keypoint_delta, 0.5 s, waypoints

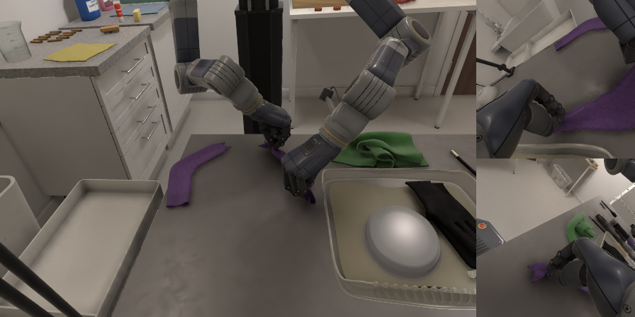R 58 463 677, 0 100 0, 98 0 21, 0, tips 15 43 125, 24 51 125, 6 50 125, -10 40 59, -21 39 53. L 96 463 494, 0 100 0, 98 0 21, 0, tips 15 -35 123, 24 -45 124, 6 -44 124, -10 -41 58, -21 -40 53. Base. Camera 1267, -5 60 80, 100 8 0

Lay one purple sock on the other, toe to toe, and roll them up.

R502490501499500500499500500t505536480i495483491m499483490r499502498l500501498 L502490500500500501500500501t505467484i493514492m498514490r499498498l500499499 B500500500
